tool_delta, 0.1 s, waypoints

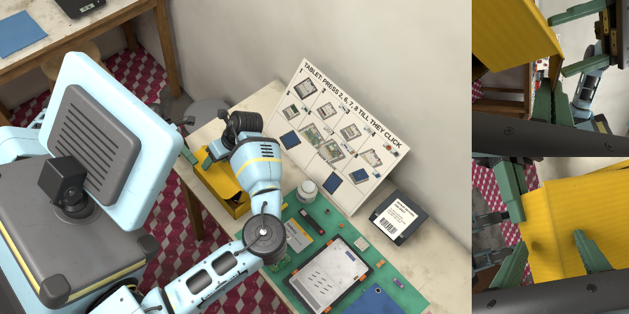R -65 1103 625, -42 91 -1, 73 35 59, 62. L -127 1119 636, 62 0 -78, -12 -99 -9, 2. Base. Camera 1261, 0 86 50, 100 0 0

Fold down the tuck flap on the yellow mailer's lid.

R499500500500500500499 L500503493500500492524 B500500500
